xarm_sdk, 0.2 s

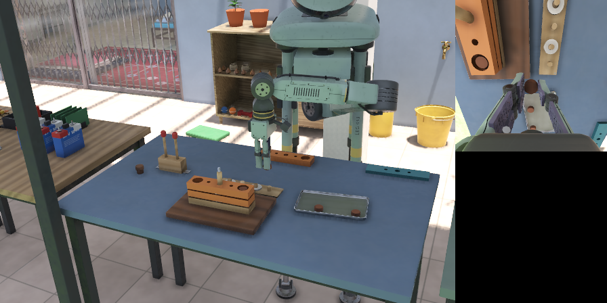R 597 -157 147, 0 1 -100, -97 23 0, 24. Base. Camera 1984 62 826, -88 -22 -42, -21 98 -6
arm.set_servo_cartesian([596.6, -156.7, 146.6, 179.8, 0.3, -103.5])
arm.set_gripper_position(171)
base.move(0.0, 0.0, 0.0)

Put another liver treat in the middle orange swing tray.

arm.set_servo_cartesian([609.5, -203.7, 168.6, 180.0, 0.2, -103.3])
arm.set_gripper_position(158)
base.move(-0.2, -0.1, 0.0)
